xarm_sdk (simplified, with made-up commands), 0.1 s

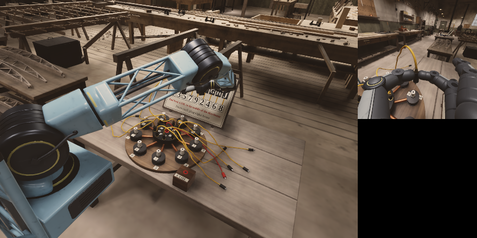R 811 17 1128, -34 92 -18, 94 35 2, 5, tips 0 -18 157, 30 94 176, 0 11 159, -30 100 175. Base. Camera -121 -454 1621, 75 35 -56, 46 -88 6
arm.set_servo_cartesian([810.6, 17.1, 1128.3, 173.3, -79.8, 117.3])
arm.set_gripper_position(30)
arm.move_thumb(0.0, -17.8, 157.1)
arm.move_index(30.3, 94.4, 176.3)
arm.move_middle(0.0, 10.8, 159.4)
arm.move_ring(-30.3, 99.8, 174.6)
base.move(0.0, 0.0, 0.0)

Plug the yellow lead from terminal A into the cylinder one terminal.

arm.set_servo_cartesian([816.9, -19.3, 1113.0, 174.8, -85.1, 108.8])
arm.set_gripper_position(0)
arm.move_thumb(0.0, -1.1, 147.0)
arm.move_middle(0.0, -15.4, 141.9)
arm.move_ring(-30.3, 99.5, 174.7)
base.move(-0.1, 0.0, 0.0)
